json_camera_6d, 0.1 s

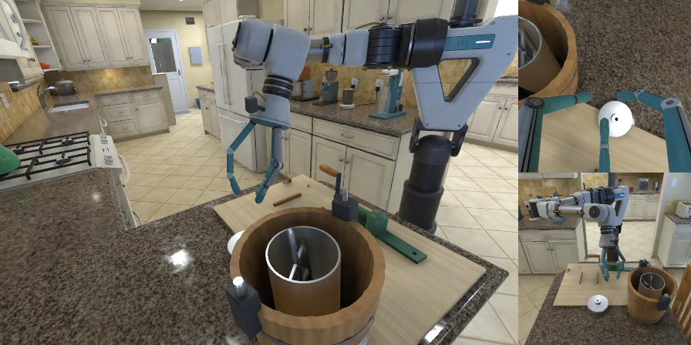R -15 43 534, -24 96 15, -48 -25 84, 46, tips 0 -30 200, 25 15 199, -25 14 199. Base. Camera 497, -6 -90 -43
{"arm": {"position": [-0.015, 0.043, 0.534], "rotation": [-0.843, -0.129, -0.522, -0.481, -0.251, 0.840], "gripper": 0.046, "thumb": [0.000, -0.030, 0.200], "index": [0.025, 0.015, 0.199], "middle": [-0.025, 0.014, 0.199]}, "base": [0.000, 0.000, 0.000]}

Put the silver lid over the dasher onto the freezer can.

{"arm": {"position": [-0.025, 0.072, 0.594], "rotation": [-0.921, -0.100, -0.376, -0.335, -0.288, 0.897], "gripper": 0.046, "thumb": [0.000, -0.030, 0.200], "index": [0.026, 0.014, 0.199], "middle": [-0.026, 0.014, 0.199]}, "base": [0.000, 0.000, 0.000]}
